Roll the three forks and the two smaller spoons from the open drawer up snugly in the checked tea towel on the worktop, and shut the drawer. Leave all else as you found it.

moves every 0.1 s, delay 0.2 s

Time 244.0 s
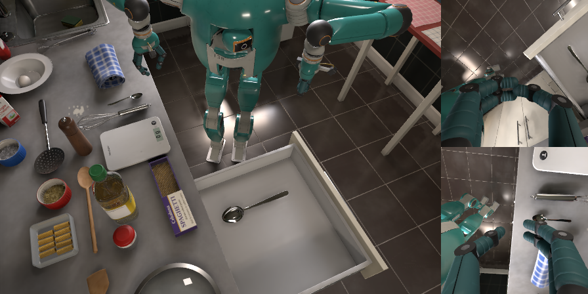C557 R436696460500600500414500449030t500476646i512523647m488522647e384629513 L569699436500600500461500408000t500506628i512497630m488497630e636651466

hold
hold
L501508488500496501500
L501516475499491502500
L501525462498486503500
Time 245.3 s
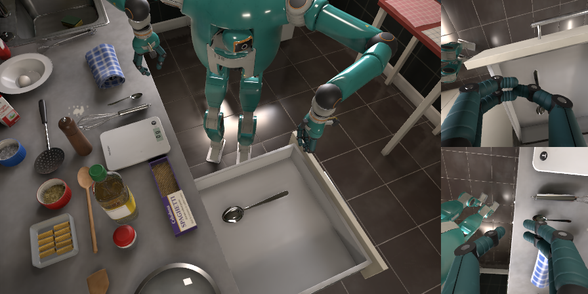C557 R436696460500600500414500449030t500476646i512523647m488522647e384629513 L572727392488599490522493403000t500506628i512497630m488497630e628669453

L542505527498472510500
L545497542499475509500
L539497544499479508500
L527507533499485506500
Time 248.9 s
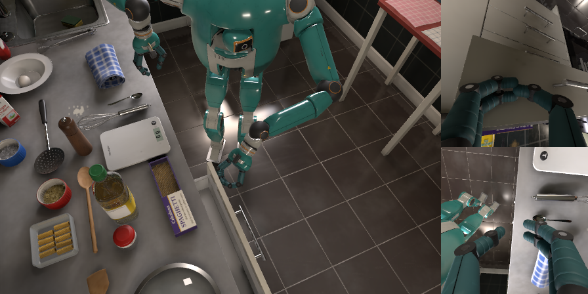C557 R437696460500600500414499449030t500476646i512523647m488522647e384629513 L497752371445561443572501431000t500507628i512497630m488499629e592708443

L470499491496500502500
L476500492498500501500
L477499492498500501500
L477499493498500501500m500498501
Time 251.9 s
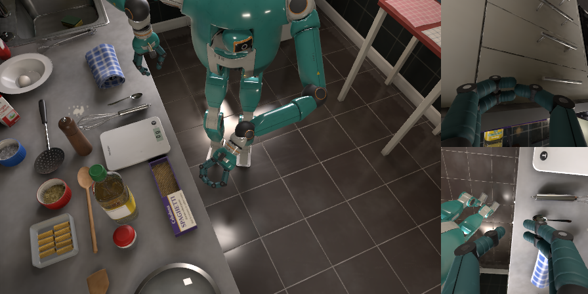C557 R436696460500600500414500449030t500476646i512523647m488522647e384629513 L490748375441553439572499430009t500515630i512489631m488489630e589715446

L522487525e529499511
L514492516i500494500
L506497507
hold
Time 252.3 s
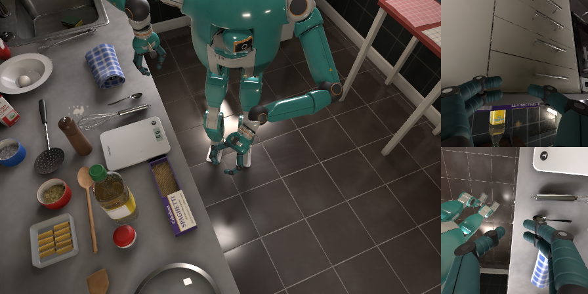C557 R437696460500600500414500449030t500476646i512523647m488522647e384629513 L500742386441553439572500430040t500529630i512473631m488473630e602714451

Lt500499499
hold
hold
hold
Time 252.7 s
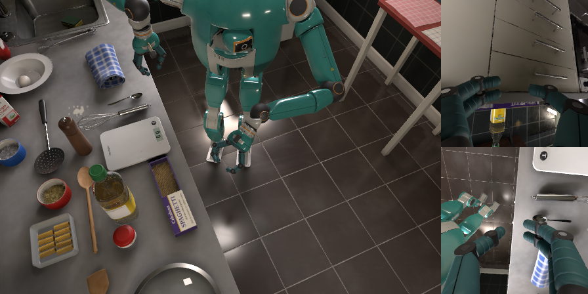C557 R436696460500600500414500449030t500476646i512523647m488522647e384629513 L500742386441553439572500430040t500529630i512472631m488472630e602714451

hold
hold
hold
hold
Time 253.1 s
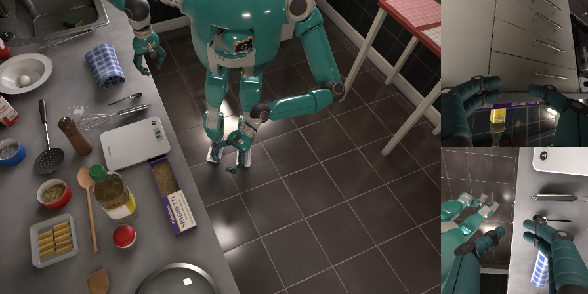C557 R436696460500600500414500449030t500476646i512523647m488522647e384629513 L500742386441553439572500430040t500529629i512472631m488472630e602714451

done
